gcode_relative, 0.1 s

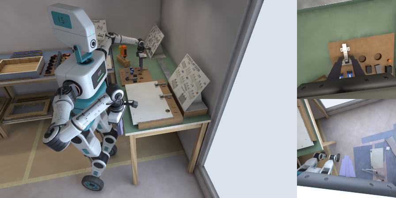R 379 -340 279, 0 0 -100, 0 -100 0, 0. L 242 722 45, 0 0 -100, 40 -92 0, 37. Base. Camera 636 -933 1028, -14 76 -64, 98 19 1

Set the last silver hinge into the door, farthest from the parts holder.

T2 G91 G1 X-0.5 Y-0.2 Z-8.2
